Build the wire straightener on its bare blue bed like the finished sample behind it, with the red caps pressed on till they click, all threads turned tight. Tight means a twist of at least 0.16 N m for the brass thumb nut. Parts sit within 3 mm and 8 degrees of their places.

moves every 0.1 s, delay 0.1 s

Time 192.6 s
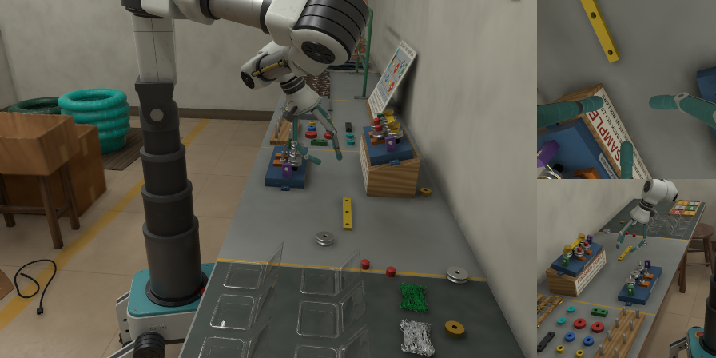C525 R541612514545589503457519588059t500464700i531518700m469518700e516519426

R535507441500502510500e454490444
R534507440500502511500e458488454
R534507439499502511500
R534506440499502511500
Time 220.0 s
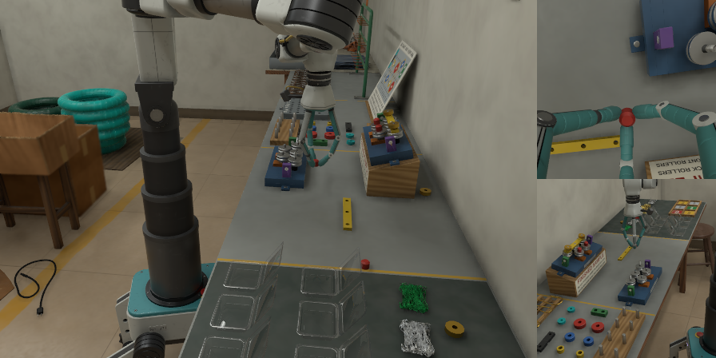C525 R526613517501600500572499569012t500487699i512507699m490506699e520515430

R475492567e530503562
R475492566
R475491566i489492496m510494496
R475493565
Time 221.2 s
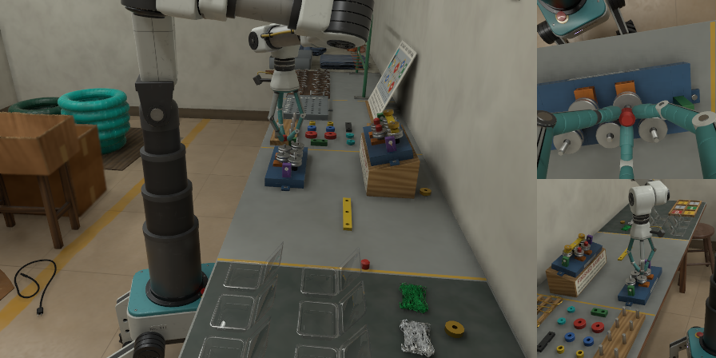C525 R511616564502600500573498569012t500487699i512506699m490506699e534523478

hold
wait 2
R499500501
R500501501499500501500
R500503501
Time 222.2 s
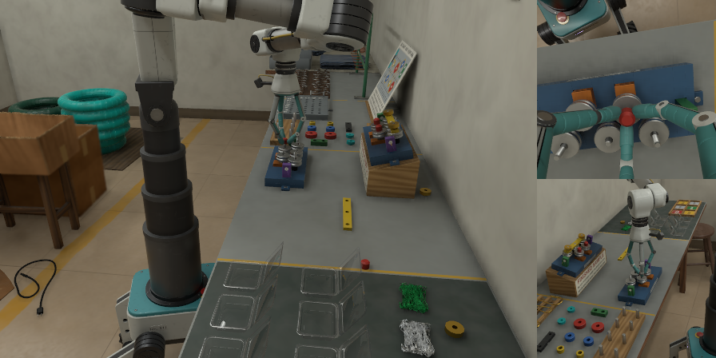C525 R511619564501600499573500569012t500487699i512506699m490506699e534525479

hold
hold
hold
Rt500504499i494496498m505497498
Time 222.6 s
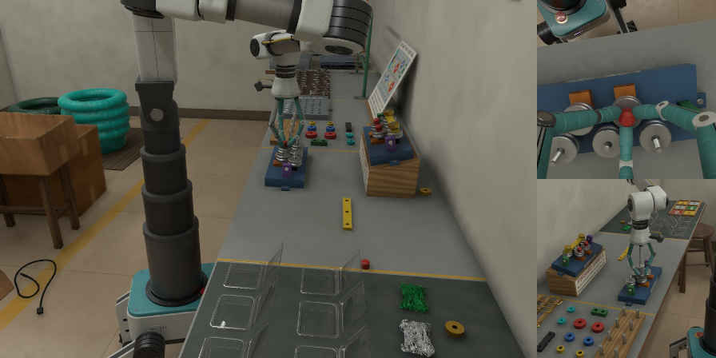C525 R511620564501600499573500569012t500487699i512507699m490505699e534526479

Rt500499500i500500501m501500500
Ri501500500m499500500
Rt500499500i501501500m499501500
Rt500498500i502501499m498501500
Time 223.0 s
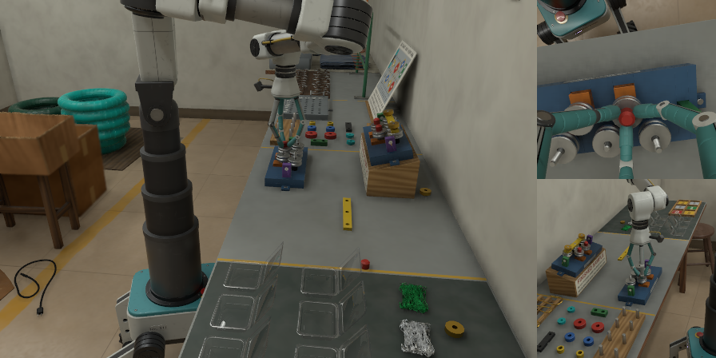C525 R511620564501600499573500569016t500485699i513508699m488506699e534526479

Rt500497500m498501500
Rt500496500i504502500m495503500
Rt500497500
Rt500498500
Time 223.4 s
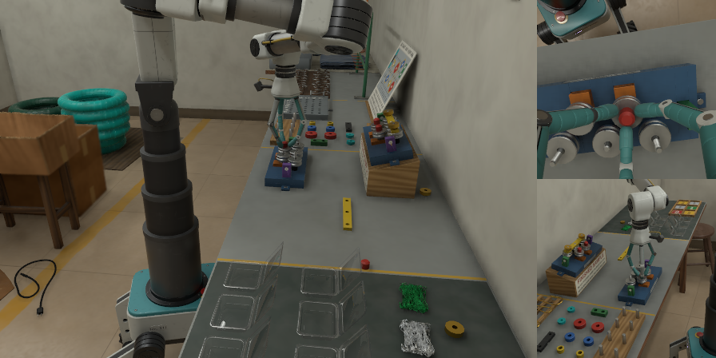C525 R511620564501600499573500569024t500481699i517509699m485509699e534526479

hold
R499498500t500499500m499501500
R499496500
R499493501
R499490501
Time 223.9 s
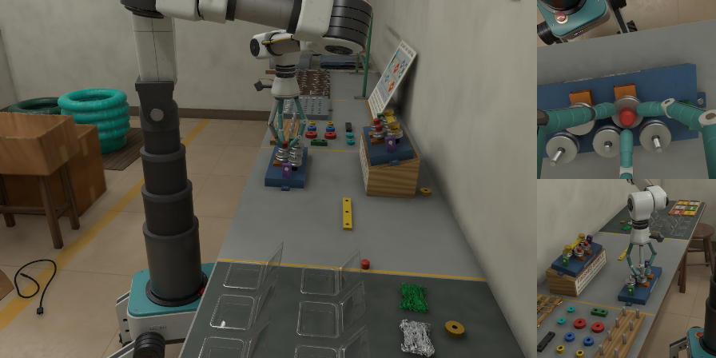C525 R511620564501600499573500569028t500479699i518510699m482510699e534525479

R499489501
R498489501500500501500
R499492502
R499495502
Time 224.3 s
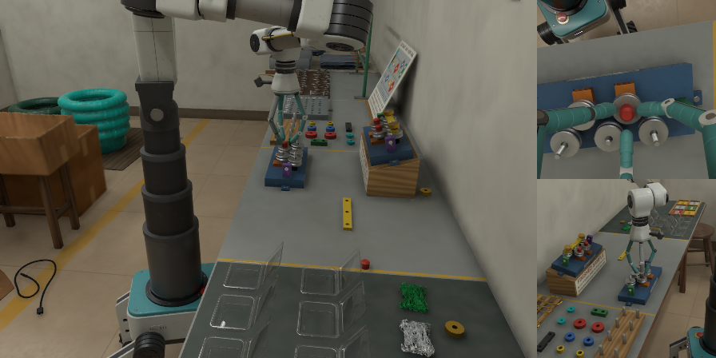C525 R511616564500600500573500569028t500479699i518510699m482510699e534523478

hold
hold
hold
Rt500504500i497498500m504498500
R498498501
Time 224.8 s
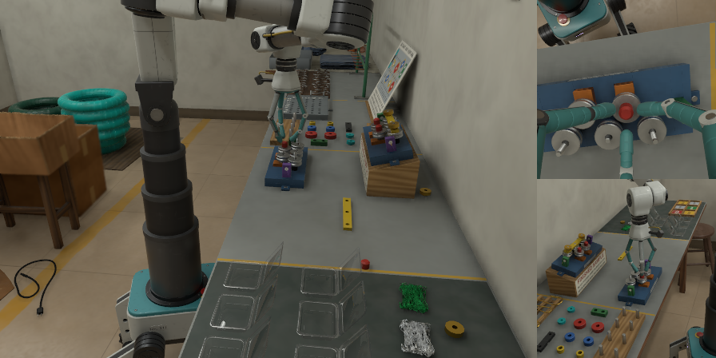C525 R511616564500600500573500569026t500481699i517510699m483510699e534523478

Rt500504500i496498500m504498500
Rt500504500i496498500m504498500
Rt500504500m504497500
R499500501t500504500i497498500m504497500
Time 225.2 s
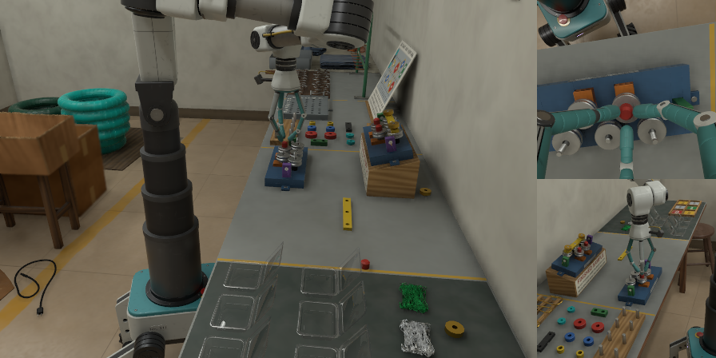C525 R511615565500600500573500569014t500487699i512507699m489507699e534523478

R499501501t500504500i497498500m504498500
R499502501t500504500i497498500m504498500
R499505500t500504500i496498500m504498500
R499507500t500504500m504498500
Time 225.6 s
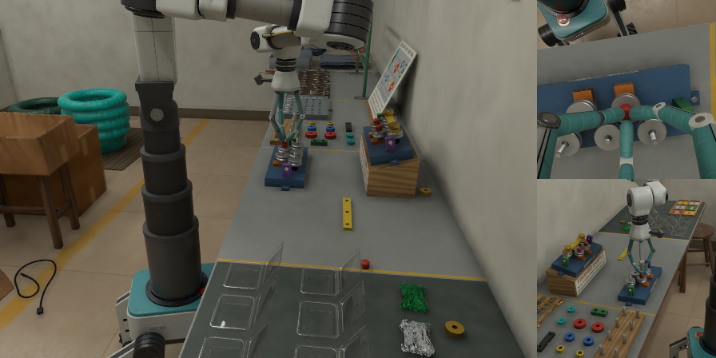C525 R511616565500600500573500569004t500492699i508504699m494504699e534524479

R499510500t500504500i496498500m504498500
R499511501t500504500i497498500m500499500
R499514501t500503499i497498499m504497498
R499517501t500506497i492495496m509494496
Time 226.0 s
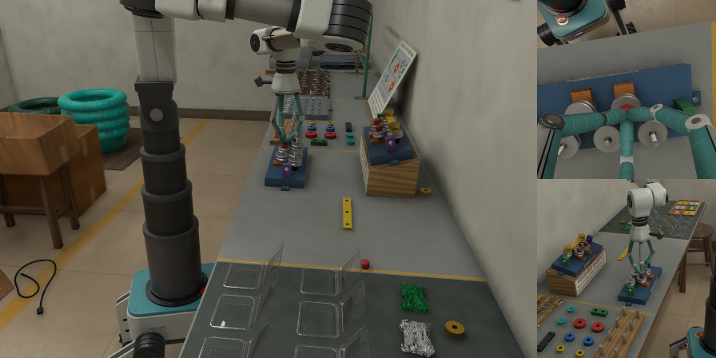C525 R511617565500600500572500569001t500494699i507504699m494504699e534524479

R499518501
R498519500
Ri492496498
R498518500
